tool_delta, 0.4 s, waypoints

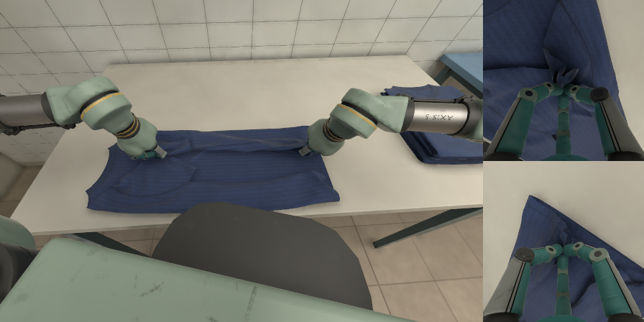R 208 453 371, -2 91 41, 5 41 -91, 3, tips 0 -11 144, 8 3 143, -8 3 143. L -254 447 349, -2 96 29, -6 -29 96, 2, tips 0 9 144, 7 -5 143, -8 -5 143. Base. Head 11 54. Camera 492, 0 81 58, 100 0 0

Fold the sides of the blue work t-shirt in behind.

R501502499500500500497t500511494i485492490m516493490 L500498501500500500498t500494495i491505494m509505494 B500500500
